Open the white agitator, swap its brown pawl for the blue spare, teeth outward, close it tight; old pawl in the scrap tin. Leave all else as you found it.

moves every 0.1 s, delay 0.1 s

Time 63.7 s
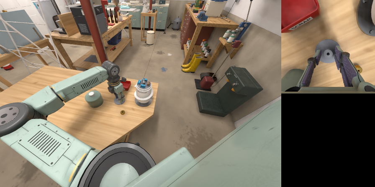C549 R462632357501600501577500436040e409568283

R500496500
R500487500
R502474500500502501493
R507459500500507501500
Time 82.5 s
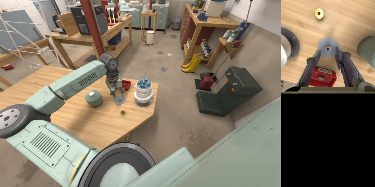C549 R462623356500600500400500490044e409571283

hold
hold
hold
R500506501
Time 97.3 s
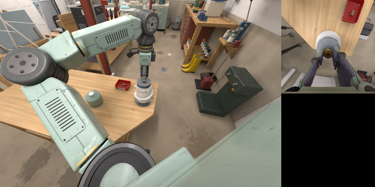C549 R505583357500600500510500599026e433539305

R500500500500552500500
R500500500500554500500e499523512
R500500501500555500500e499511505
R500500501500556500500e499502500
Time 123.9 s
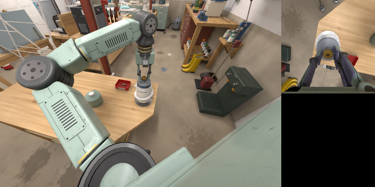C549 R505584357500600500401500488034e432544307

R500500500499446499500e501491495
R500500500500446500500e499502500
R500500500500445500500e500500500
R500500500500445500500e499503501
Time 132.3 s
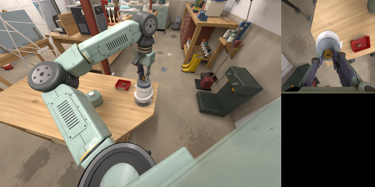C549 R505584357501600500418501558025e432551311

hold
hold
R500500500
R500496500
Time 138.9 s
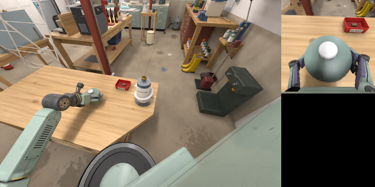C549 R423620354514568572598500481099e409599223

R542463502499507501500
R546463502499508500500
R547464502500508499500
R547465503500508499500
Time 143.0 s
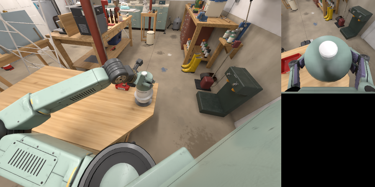C549 R506591359545567560580500440099e406566272

R500506500
R500499500
R500497500
hold
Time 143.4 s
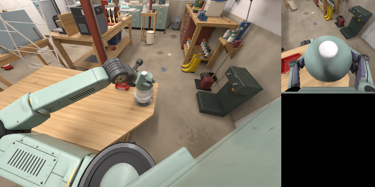C549 R506591358544567559580499440099e406565271

hold
R500498500
R500499500500501500521
hold
hold
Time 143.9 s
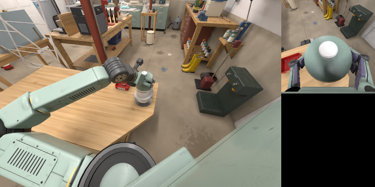C549 R506591358544568559580499440099e406565271

hold
hold
hold
R499499499
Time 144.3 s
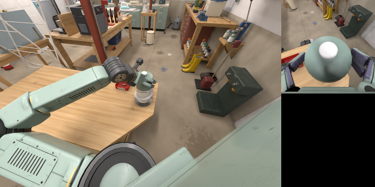C549 R506591359545568559580500440120e406565272

R497491496
R494480492
R491468488
R490457486
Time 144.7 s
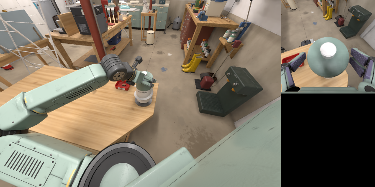C549 R505586357545568559580500440120e406564269

R490450487
R492451489
R493460492
R496474495
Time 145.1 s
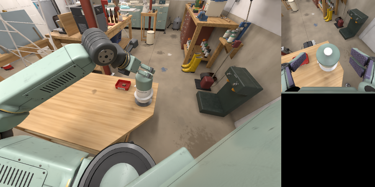C549 R501566351544568559580500440120e406557264

R498486498
hold
R500500500
hold
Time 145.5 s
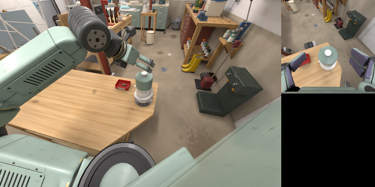C549 R499559350545568558580500440120e406554264

hold
hold
hold
hold
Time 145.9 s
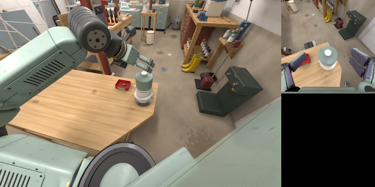C549 R499559350545568559580500440120e406554264

hold
hold
hold
hold
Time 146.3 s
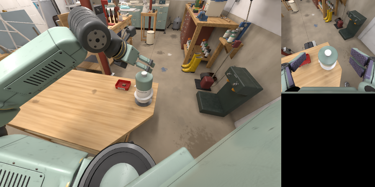C549 R499559350545568559580500440120e406554264

done
